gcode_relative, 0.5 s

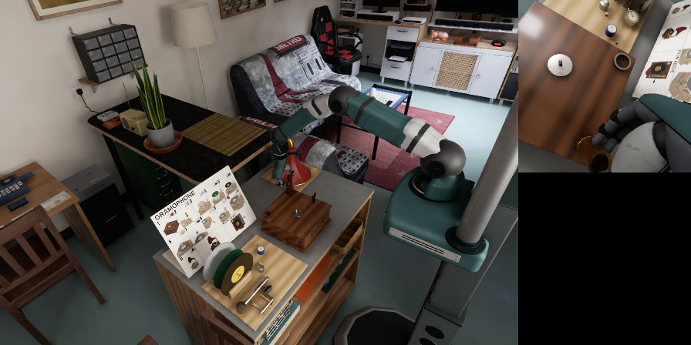R 634 -58 192, -18 -58 -80, 23 76 -60, 30, tips 14 22 124, 24 66 125, 6 69 125. Base. Camera -8 891 1107, 52 -60 -60, -79 -61 -7

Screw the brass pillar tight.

G91 G1 X2.3 Y-2.6 Z0.4 A0.0 B0.2 C-62.2 S14.8
M100 (thumb) 0.5 5.5 -1.6
M100 (index) 0.4 -2.6 -0.3
M100 (middle) 0.1 -3.3 -1.3
